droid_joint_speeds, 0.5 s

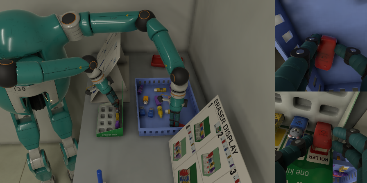R joints 108 -8 -85 76 77 -58 -62, 289 323 61, 16 38 -91, -98 14 -12, 27, tips 0 -20 146, 12 25 147, -12 22 146. L joints 81 85 -96 75 -68 57 135, 491 521 28, 15 -6 -99, -68 72 -15, 22, tips 0 29 145, 12 -8 156, -12 -13 157. Torso joints 485. Base. Camera 1104 35 862, -68 34 -65, 43 90 2

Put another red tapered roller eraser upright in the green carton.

[-0.01, 0.02, 0.00, 0.02, -0.01, 0.02, -0.02, 0.76, 0.000, -0.015, 0.003, 0.000, 0.004, 0.000, 0.000, 0.021, 0.005, 0.20, 0.09, -0.07, 0.06, 0.02, 0.14, 0.01, 0.94, 0.000, 0.000, 0.000, 0.000, 0.000, 0.000, 0.000, 0.000, 0.000, 0.000, 0.000, 0.000, 0.000]
